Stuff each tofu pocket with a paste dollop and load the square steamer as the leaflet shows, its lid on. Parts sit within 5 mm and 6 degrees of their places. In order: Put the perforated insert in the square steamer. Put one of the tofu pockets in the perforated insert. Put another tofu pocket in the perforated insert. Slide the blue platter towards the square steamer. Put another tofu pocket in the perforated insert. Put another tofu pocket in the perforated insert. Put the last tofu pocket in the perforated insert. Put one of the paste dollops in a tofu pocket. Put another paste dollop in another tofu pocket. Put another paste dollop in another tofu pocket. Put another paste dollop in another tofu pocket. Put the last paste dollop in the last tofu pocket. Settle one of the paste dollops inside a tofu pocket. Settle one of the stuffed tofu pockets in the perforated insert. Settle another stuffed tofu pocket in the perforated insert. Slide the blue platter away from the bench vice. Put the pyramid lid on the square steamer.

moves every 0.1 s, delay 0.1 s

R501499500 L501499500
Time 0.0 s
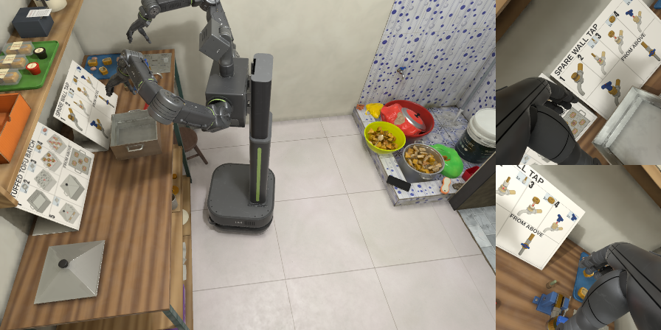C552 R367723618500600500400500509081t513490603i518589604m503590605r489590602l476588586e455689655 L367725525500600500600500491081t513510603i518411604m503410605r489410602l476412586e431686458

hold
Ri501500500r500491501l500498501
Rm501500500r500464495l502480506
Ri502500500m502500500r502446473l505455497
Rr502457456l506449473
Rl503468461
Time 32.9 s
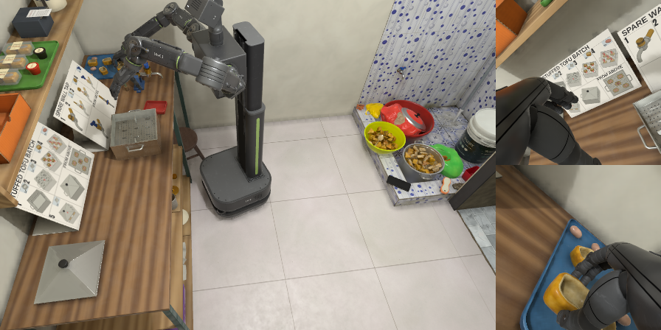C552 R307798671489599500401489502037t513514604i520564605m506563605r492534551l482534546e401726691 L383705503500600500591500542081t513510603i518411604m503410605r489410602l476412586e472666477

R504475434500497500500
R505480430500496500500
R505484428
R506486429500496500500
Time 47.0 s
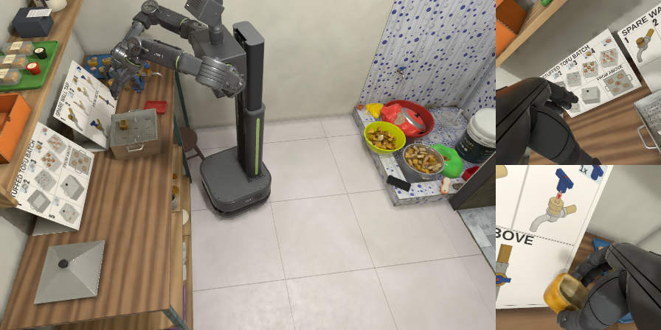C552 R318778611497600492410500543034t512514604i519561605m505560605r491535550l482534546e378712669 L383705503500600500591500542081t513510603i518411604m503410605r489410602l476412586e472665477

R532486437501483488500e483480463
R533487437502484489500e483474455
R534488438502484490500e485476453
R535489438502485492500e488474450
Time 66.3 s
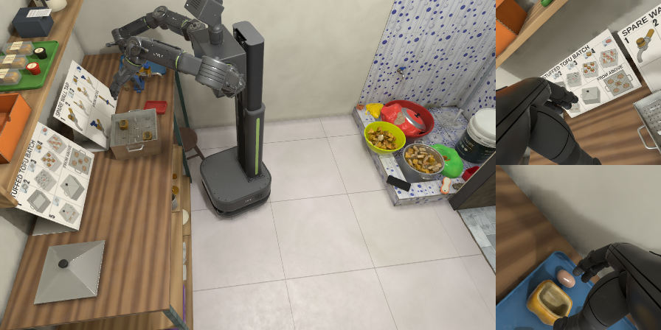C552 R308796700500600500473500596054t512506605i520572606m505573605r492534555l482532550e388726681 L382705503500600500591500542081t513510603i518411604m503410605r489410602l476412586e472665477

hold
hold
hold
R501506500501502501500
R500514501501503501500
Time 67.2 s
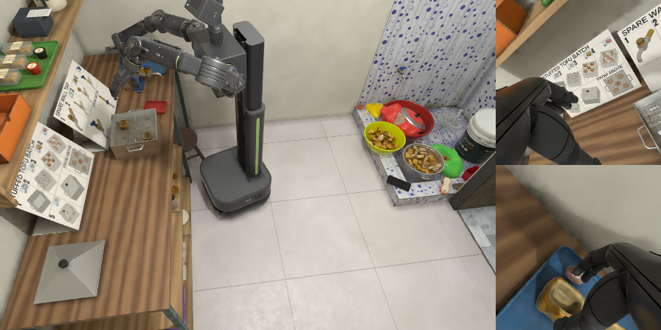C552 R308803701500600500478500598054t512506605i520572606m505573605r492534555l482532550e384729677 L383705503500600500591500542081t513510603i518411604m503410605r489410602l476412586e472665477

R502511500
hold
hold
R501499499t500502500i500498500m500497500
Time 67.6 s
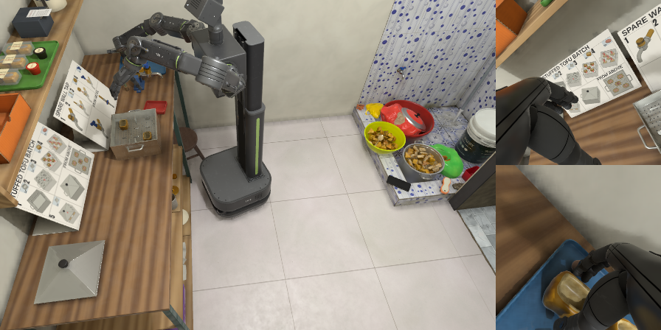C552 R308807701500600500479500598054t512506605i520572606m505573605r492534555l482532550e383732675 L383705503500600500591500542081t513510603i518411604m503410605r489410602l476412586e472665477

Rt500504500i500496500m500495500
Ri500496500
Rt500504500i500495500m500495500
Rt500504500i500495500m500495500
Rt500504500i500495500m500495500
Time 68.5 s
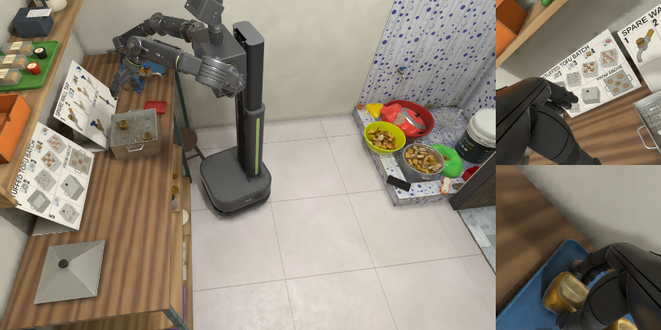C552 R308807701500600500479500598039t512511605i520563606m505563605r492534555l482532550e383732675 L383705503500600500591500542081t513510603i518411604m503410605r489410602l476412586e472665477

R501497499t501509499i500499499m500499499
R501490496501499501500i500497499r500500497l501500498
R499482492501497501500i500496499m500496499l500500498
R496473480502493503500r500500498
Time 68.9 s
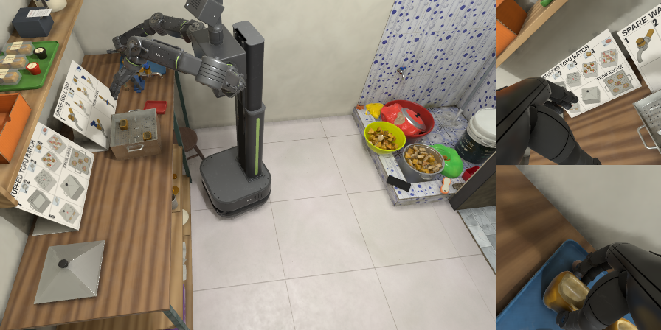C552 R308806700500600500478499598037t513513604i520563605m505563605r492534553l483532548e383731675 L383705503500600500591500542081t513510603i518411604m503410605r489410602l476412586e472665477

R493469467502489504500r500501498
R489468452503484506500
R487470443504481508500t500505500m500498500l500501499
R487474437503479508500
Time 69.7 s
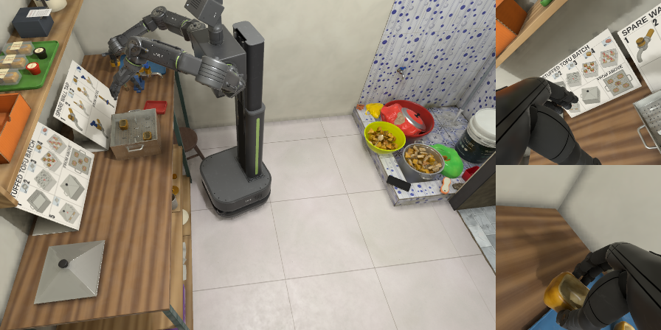C552 R300790671486599504447489584035t513514605i520562605m505562605r492535551l482533546e386725679 L383705503500600500591500542081t513510603i518411604m503410605r489410602l476412586e472665477

R511480433497478499500
R515480433497478497500t499506499i499496500m500497499
R518481434497478496500
R521481434497479494500
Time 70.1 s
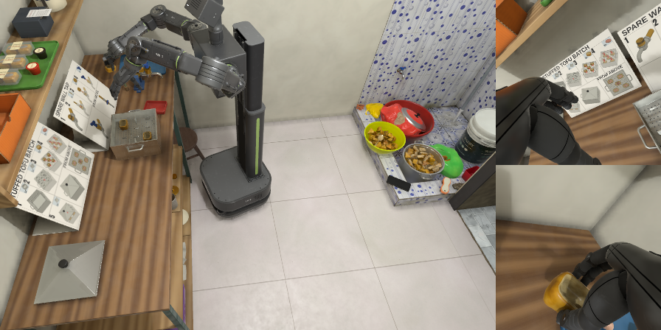C552 R302783648485599498428490568035t513515605i520562605m505562605r492535551l482533546e385723679 L383705503500600500591500542081t513510603i518411604m503410605r489410602l476412586e472665477

R523482435497479493500
R525482435498480492500e487492486
R526482436498480491500
R527483436499480490500e483488479
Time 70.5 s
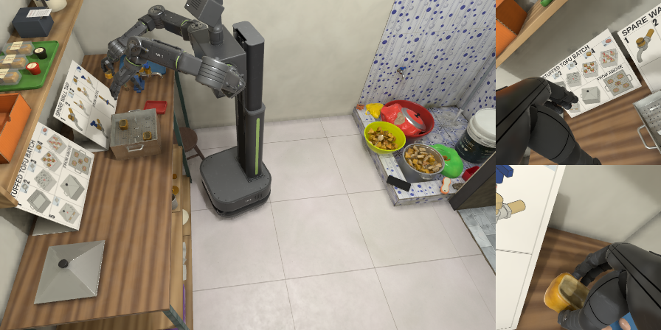C552 R309777626493599493413497549034t512515604i520561605m505562605r492535551l482534546e382722676 L383705503500600500591500542081t513510603i518411604m503410605r489410602l476412586e472665477

R528483436499480490500e482482474 Le499499499
R530485435500481491500t502505500e481474470
R530485435500482492500e481468465
R531487436501482492500e482464460
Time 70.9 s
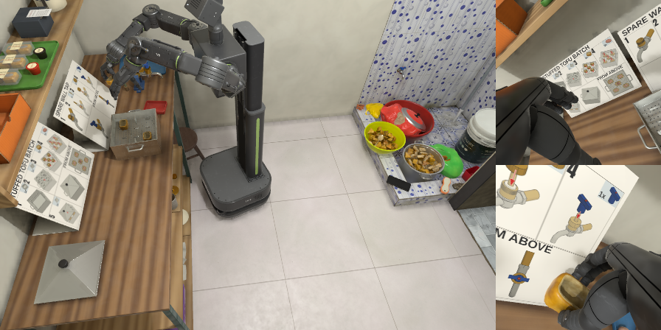C552 R318772605505600492404507528034t512515605i520561605m505561605r492535551l482534546e376716668 L383705503500600500591500542081t513510603i518411604m503410605r489410602l476412586e472665477

R531488437501483493500e484465457
R533490437502484495500e486466453
R533492437502485496500e487474450
R535495437502486498500t499505499e489481450
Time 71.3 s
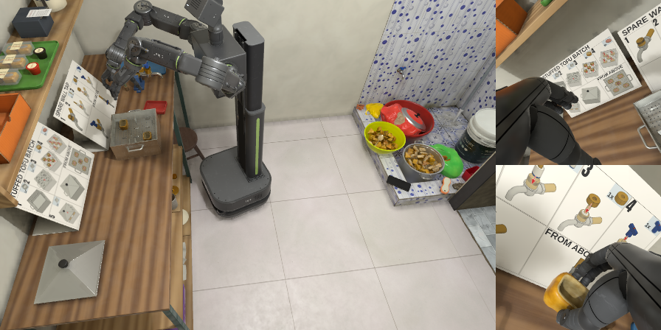C552 R328768584514599495401514509034t513515605i520561605m505561605r492535551l482534546e371705654 L383705503500600500591500542081t513510603i518411604m503410605r489410602l476412586e472665477

R536499438502486499500e490489447
R538503439501488502500e494486444
R539507440500489505500e497488442
R540512442499491507500e499494441
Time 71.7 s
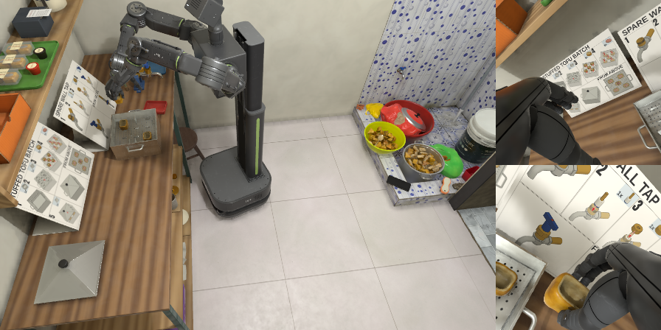C552 R340767563515599500401515494034t512515605i520561605m505561605r492535551l482534546e367699637 L383705503500600500591500542081t513510603i518411604m503410605r489410602l476412586e472665477

R541515443499492508500e501501440
R539519448499494509500e503506442
R535520453498495508500e507505444
R527521465498496507500e507507455
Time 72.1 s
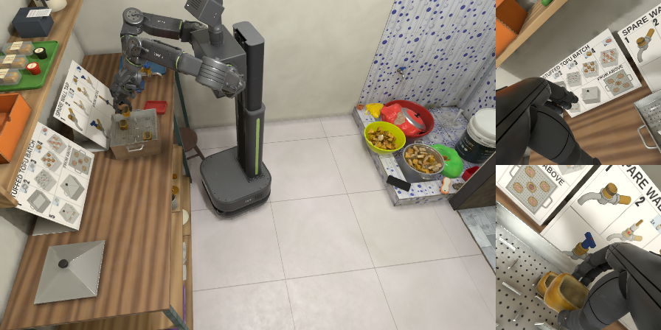C552 R352772544507600501401507485034t512515605i520561605m505561605r492535551l482534546e368698617 L383705502500600500591500542081t513510603i518411604m503410605r489410602l476412586e472665477

R518518476
R511512488499498502500
Rt501505499m500498500
hold
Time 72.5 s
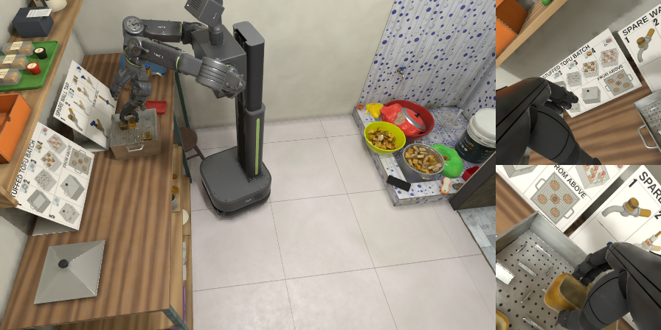C552 R359779533500600500402501481034t512515605i520561605m505561605r492535551l482534546e369700605 L383705502500600500591500542081t513510603i518411604m503410605r489410602l476412586e472665477

R500500501
hold
hold
R499508501500499500500
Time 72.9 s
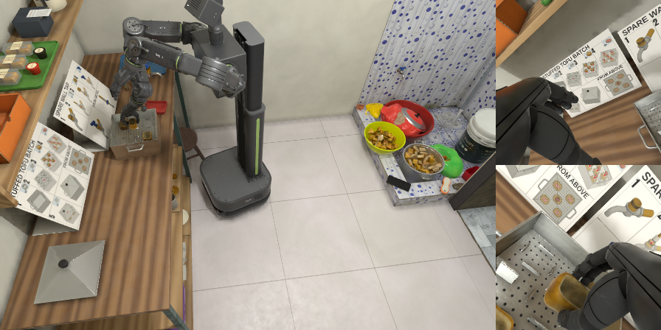C552 R359779533500600500402500481034t512515604i520561605m505561605r492535551l482534546e369700604 L383705502500600500591500542081t513510603i518411604m503410605r489410602l476412586e472665477

R499517502500498500500
R499526502
R499530502
R499527501
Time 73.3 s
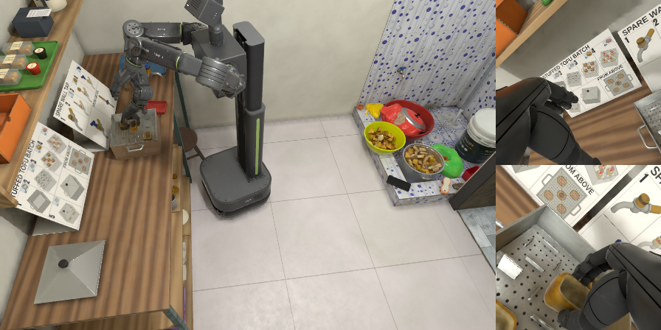C552 R359785533500600500402501479034t512515604i520561605m505561605r492535551l482534546e369703604 L383705502500600500591500542081t513510603i518411604m503410605r489410602l476412586e472665477

R500522501t501504500i500498500e500513493
R501514501t500501500i500499500m500499500
Rt500499500i500501500m500501500
Rt500499500m500502500
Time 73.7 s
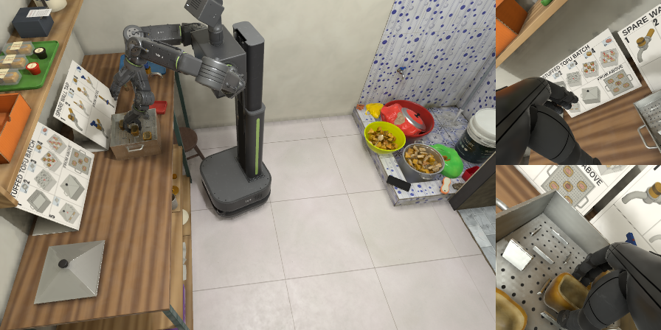C552 R359792533500600500402501479035t512514604i520561606m505561605r492535551l482534546e369708602 L383705502500600500591500542081t513510603i518411604m503410605r489410602l476412586e472665477

Rt500498500i500502500m500502500
Rt500498500i500503500m500503500
Rt500495500i500507500m500506500r500500501l500500501
Rm500506500r500500502
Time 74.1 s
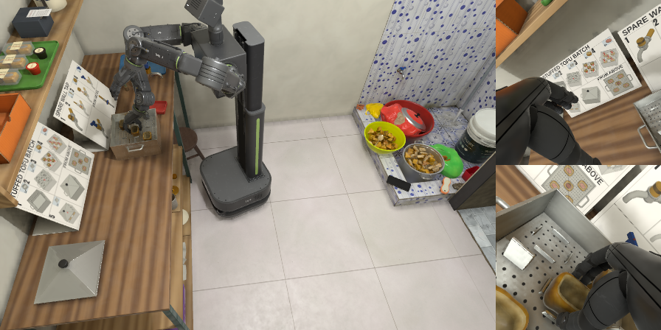C552 R359792533500600500402500479040t512512604i520564606m505564605r492535551l482534546e369708602 L383705502500600500591500542081t513510603i518411604m503410605r489410602l476412586e472665477

Rt500498500r500499503l500500501
Rl500500501
Rl500500501
Rr500500502l500499503
Rl500500501
Rl500500502
hold
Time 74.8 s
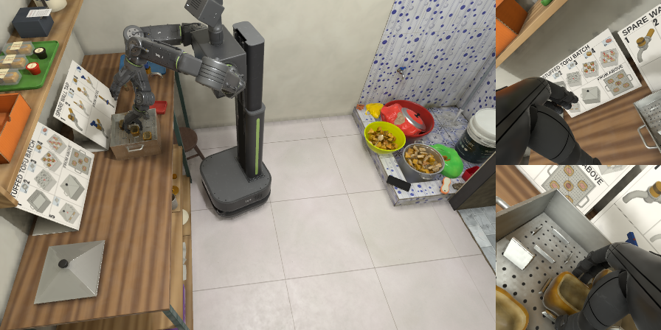C552 R359792533500600500402500479048t512509604i520569606m505570605r492534555l482533550e369708602 L383705502500600500591500542081t513510603i518411604m503410605r489410602l476412586e472665477

hold
hold
hold
R500500502
R500500503
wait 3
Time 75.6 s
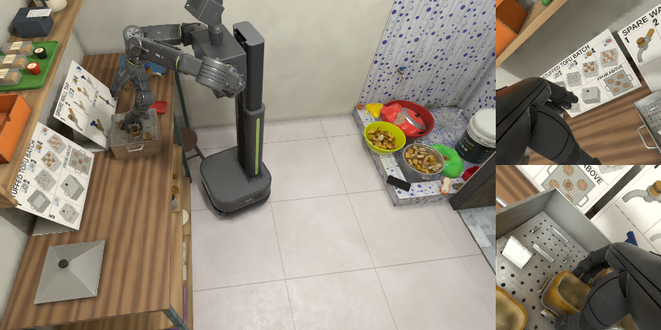C552 R359793534500600500402500479048t512509604i520569606m505570605r492534555l482533550e368709602 L383705502500600500591500542081t513510603i518411604m503410605r489410602l476412586e472665477

hold
R500490503
R499481507500501500500t501497500i500503500m500503500
R495471520499504500500
R491468533498508500500
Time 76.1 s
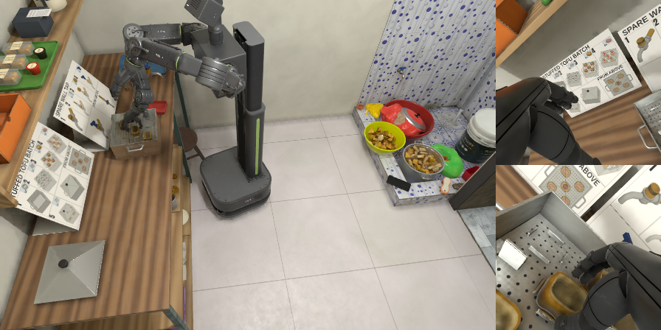C552 R358789535500600500402500479051t513508604i520571606m505571605r492534555l482533550e368707603 L383705502500600500591500542081t513510603i518411604m503410605r489410602l476412586e472665477

R487471548497512499500e495479546
R484478559497514498500t500499500e496482555
R482485566497515498500e498487560
R481490568497516498500e501492562
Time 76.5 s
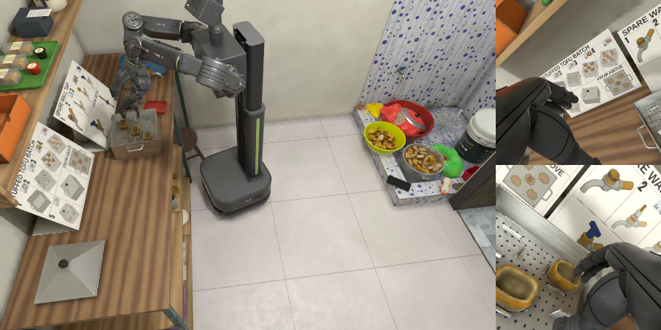C552 R354780550501600496400501492054t513506604i520572606m505572605r492534555l482533550e367700617 L383705502500600500591500542081t513510603i518411604m503410605r489410602l476412586e472665477

R481494569497517498500e504498563
R481497569497517498500e507503563
R481498570496517499500e512504564
R481499570496517499500
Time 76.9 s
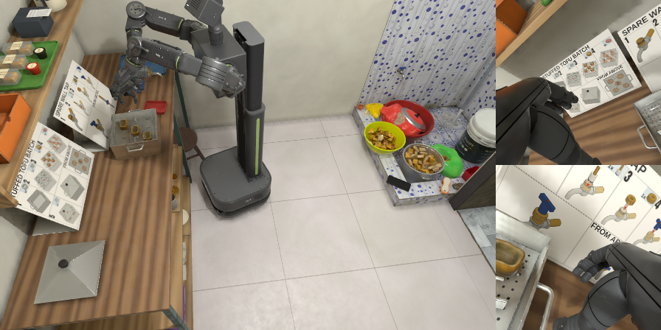C552 R348778572502600492401503511054t513506604i520572606m505572605r492534555l482533550e368699638 L383705502500600500591500542081t513510603i518411604m503410605r489410602l476412586e472665477

R481499569496517500500
R482499569497517500500
R482499569497517500500
R482499569497516500500
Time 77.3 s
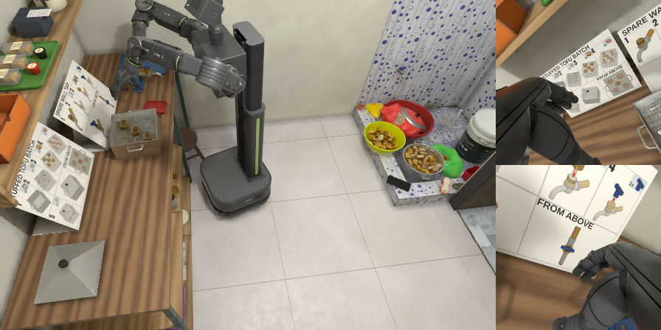C552 R341778595501599486404505529054t513506604i520572606m505572605r492534555l482533550e374702660 L383705503500600500591500542081t513510603i518411604m503410605r489410602l476412586e472665477

R482499569497516500500
R482499568496516500500e537530548
R482499568496517501500e538532543
R482499568497517501500e537530537
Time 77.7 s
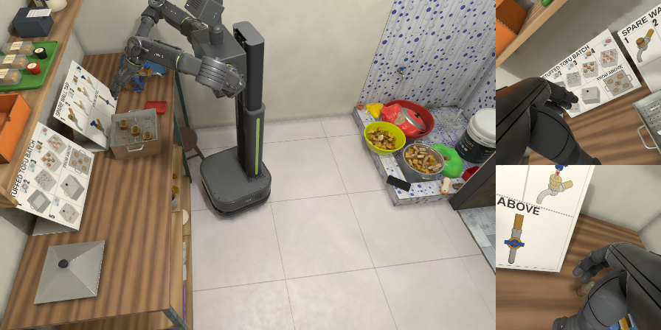C552 R335778617498598482411507546054t513506604i520572606m505572605r492534555l482533550e386710679 L383705503500600500591500542081t513510603i518411604m503410605r489410602l476412586e472665477

R482499569497517501500
R483499568497517501500
R483499568497516502500
R484499568497516502500
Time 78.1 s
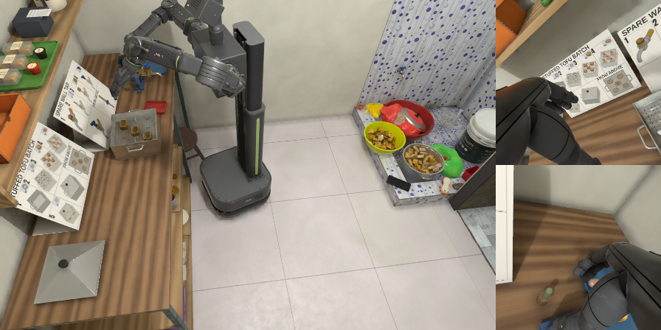C552 R329778640494597478422509562054t513506604i520572606m505572605r492534555l482533550e399719690 L383705503500600500591500542081t513510603i518411604m503410605r489410602l476412586e472665477

R486499568498516503500
R489501568498517503500
R495502568500517503500
R501504568501517503500
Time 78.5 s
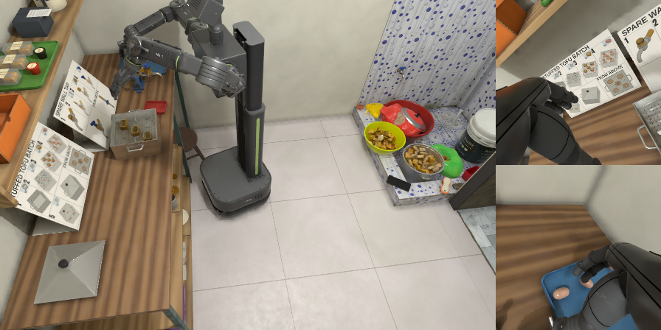C552 R324778663487596477434509575054t513506604i520572606m505572605r492534555l482533550e408723695 L383705503500600500591500542081t513510603i518411604m503410605r489410602l476412586e472665477

R508506568503516502500
R513509567504516502500
R515513565505516502500e521511506
R515518562506515502500e519509505
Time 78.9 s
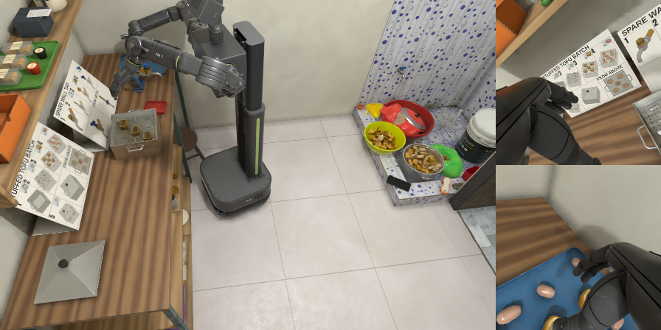C552 R326780686481597482449506586054t513506604i520572606m505572605r492534555l482533550e416725699 L383705503500600500591500542081t513510603i518411604m503410605r489410602l476412586e472665477

R514526553505513501500
R512533542504510501500
R508533527503507501500
R504528515
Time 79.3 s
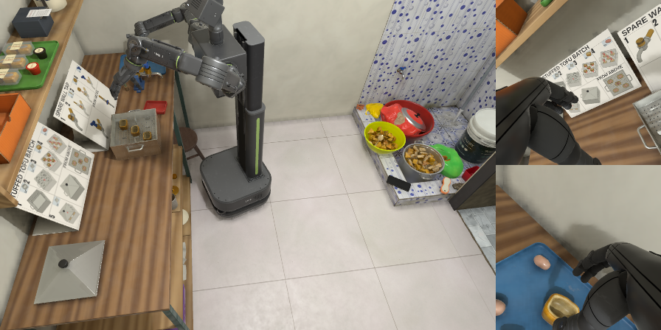C552 R330789703478597490462501592054t513506604i520572606m505572605r492534555l482533550e421728700 L383705503500600500591500542081t513510603i518411604m503410605r489410602l476412586e472665477

R503518506
hold
hold
R501499499
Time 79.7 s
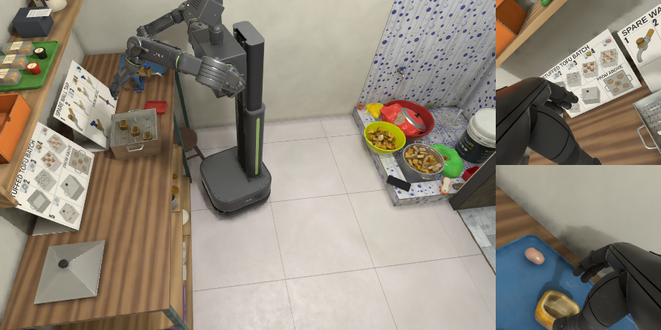C552 R330796706477597491464500593054t513506604i520572606m505572605r492534555l482533550e420727700 L383705503500600500591500542081t513510603i518411604m503410605r489410602l476412586e472665477

hold
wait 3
R501498498
hold
hold
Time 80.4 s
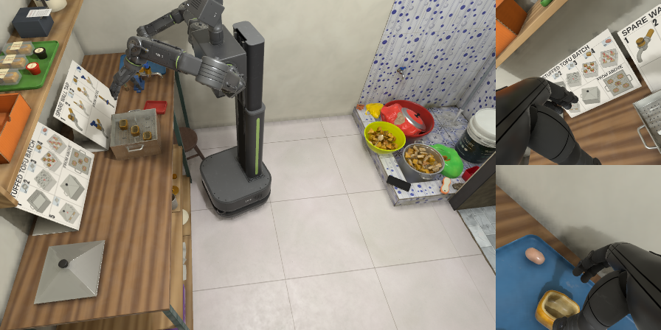C552 R330796706477597491464500593054t513506604i520572606m505572605r492534555l482533550e419727700 L383705503500600500591500542081t513510603i518411604m503410605r489410602l476412586e472665477

R501499499
hold
hold
R502506499e495495499
R502514499e491491498
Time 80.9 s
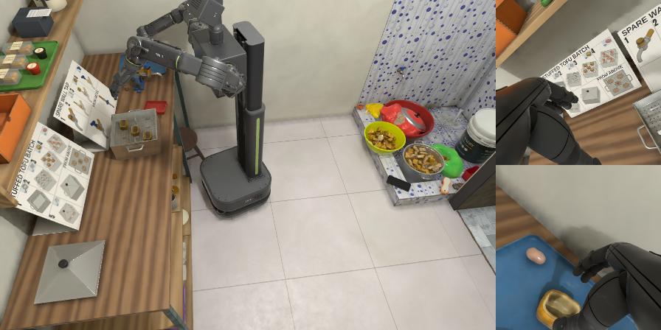C552 R330796706477597491464500593054t513506604i520572606m505572605r492534555l482533550e419727699 L383705503500600500591500542081t513510603i518411604m503410605r489410602l476412586e472665477

R502522499e485490496
R501525499499500500500e483492495
R502523499e485495495
R502519499e486497495
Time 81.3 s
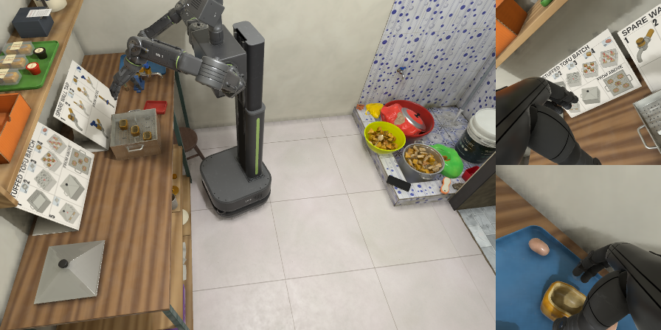C552 R330803705477597491464500593054t513506604i520572606m505572605r492534555l482533550e415725698 L383705503500600500591500542081t513510603i518411604m503410605r489410602l476412586e472665477

R502511499
hold
hold
Rt500503500i500498500m500497500
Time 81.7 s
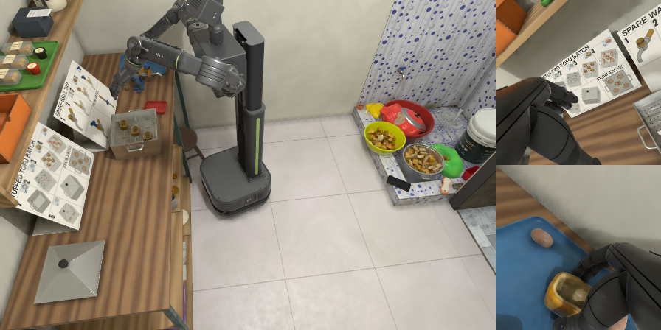C552 R330807705477597491464500593054t513506604i520572606m505572605r492534555l482533550e412724697 L383705503500600500591500542081t513510603i518411604m503410605r489410602l476412586e472665477

Rt500505500i500496500m500495500
Rt500505500m500495500
Rt500505500i500496500m500495500
Rt500504500i500495500m500495500
Rt500504500i500495500m500495500
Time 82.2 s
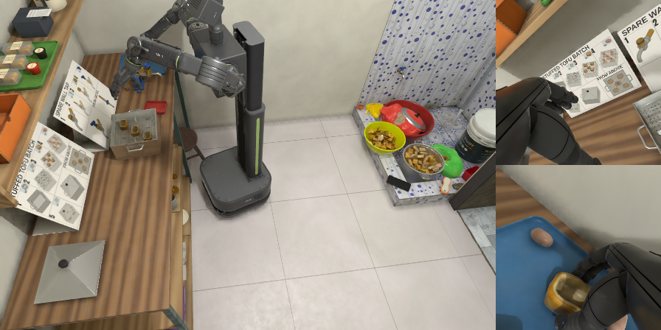C552 R330807705477597491464500593044t513511604i520568606m505567605r492534555l482533550e412724697 L383705503500600500591500542081t513510603i518411604m503410605r489410602l476412586e472665477

Rt500504500i500495500m500495500
Rt499500500i500499500m500499500
Rt500505499i500498499m500498499r500500499l501500499
Rt500506499r500500498l501500498
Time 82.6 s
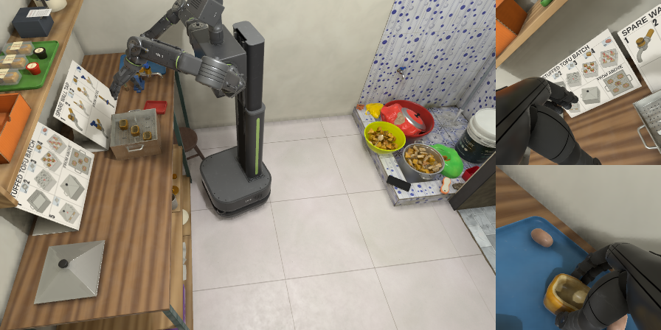C552 R330807705477597491464500593039t513512605i520564606m505563606r492534555l482533550e412724697 L383705503500600500591500542081t513510603i518411604m503410605r489410602l476412586e472665477

R501498499t501507499i500497499m500497499r500500497
R500491498500499499500i500497500l500500498
R499481494500498499500t500505500r500500498l500500498
R494470485498495498500l500500498
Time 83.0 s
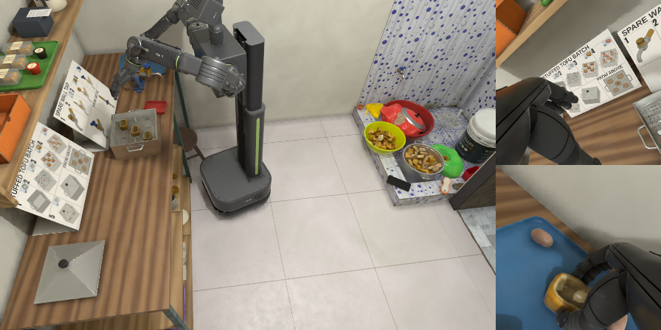C552 R330806705478597491464500593037t513514604i520564605m505563605r492534553l482533548e412724697 L383705503500600500591500542081t513510603i518411604m503410605r489410602l476412586e472665477

R489462474497492497500r499501498
R483461461495488494500
R478462450494485493500
R475467443493483491500t501505500i500497500m500496500l500501499
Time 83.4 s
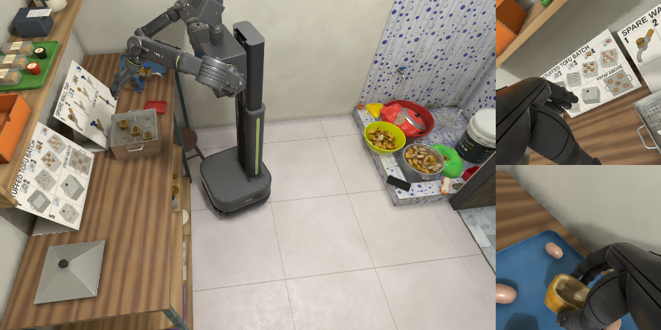C552 R327796698482597486457505590036t513514605i520563605m505563605r492534551l482533546e414723698 L383705503500600500591500542081t513510603i518411604m503410605r489410602l476412586e472665477

R474471440493482491500
R474474437493481490500
R477477436494481491500
R483479433495480492500
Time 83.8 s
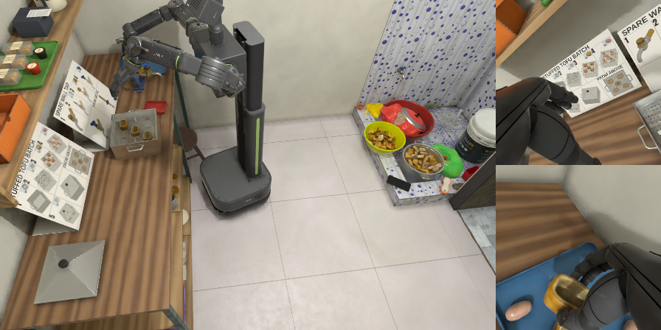C552 R319786679496597477441517579035t513514605i520562606m505562606r491534550l482534545e405721694 L382705503500600500591500542081t513510603i518411604m503410605r489410602l476412586e472665477

R489481431496480494500
R497483430497479496500
R504485429498479497500
R512487430499479499500e483492486 Le500500500
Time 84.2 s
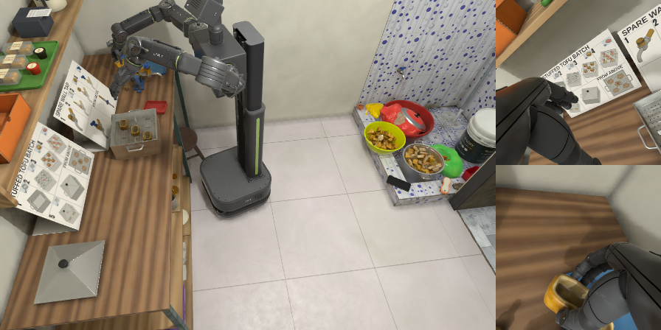C552 R314780656510596473426525562035t513515605i520562606m505561606r491535550l482534545e395719687 L383705503500600500591500542081t513510603i518411604m503410605r489410602l476412586e472665477

R518489430499479501500
R524491432498479503500
R528492433498479505500t500505499m500498499
R533494435497480506500
